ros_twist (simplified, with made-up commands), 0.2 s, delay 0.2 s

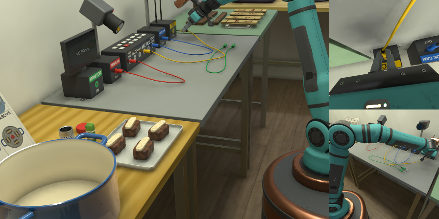R 949 -127 913, 65 29 -71, -41 91 0, 13. Camera -570 1464 1439, 67 -62 -41, -70 -71 -6

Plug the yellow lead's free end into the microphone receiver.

twist: {linear: {x: 0.035, y: 0.013, z: -0.001}, angular: {x: 0.00, y: 0.00, z: 0.00}}
gripper: {position: 0.000}
